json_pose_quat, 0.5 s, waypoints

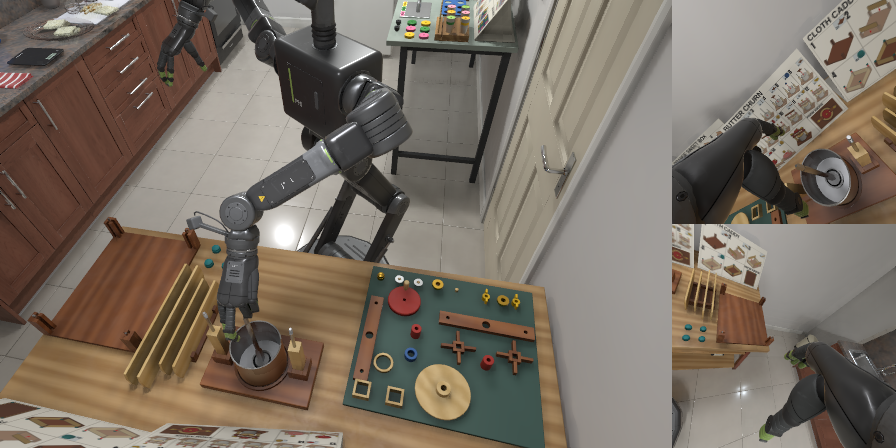R 272 -318 437, 0 0 -100, 100 0 0, 96, tips 15 -12 123, 21 106 124, 4 106 125, -13 107 122, -28 104 102. L 569 377 283, -2 3 -100, -79 -61 0, 96, tips 15 12 123, 24 -105 125, 6 -106 125, -10 -40 66, -21 -39 59. Base. Camera 696 861 1042, -42 -52 -74, -74 67 -4
{"right": {"position": [0.272, -0.318, 0.437], "rotation": [0.001, -0.707, -0.707, 0.000], "gripper": 0.096, "thumb": [0.015, -0.012, 0.123], "index": [0.021, 0.106, 0.124], "middle": [0.004, 0.106, 0.125], "ring": [-0.013, 0.107, 0.122], "little": [-0.028, 0.104, 0.102]}, "left": {"position": [0.569, 0.377, 0.283], "rotation": [0.010, -0.896, 0.443, 0.017], "gripper": 0.096, "thumb": [0.015, 0.012, 0.123], "index": [0.024, -0.105, 0.125], "middle": [0.006, -0.106, 0.125], "ring": [-0.010, -0.040, 0.066], "little": [-0.021, -0.039, 0.059]}, "base": [0.000, 0.000, 0.000]}

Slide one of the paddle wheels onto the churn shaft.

{"left": {"position": [0.516, 0.439, 0.286], "rotation": [0.005, -0.942, 0.336, 0.009], "gripper": 0.060, "thumb": [0.015, -0.013, 0.124], "index": [0.023, -0.084, 0.125], "middle": [0.006, -0.084, 0.125]}}
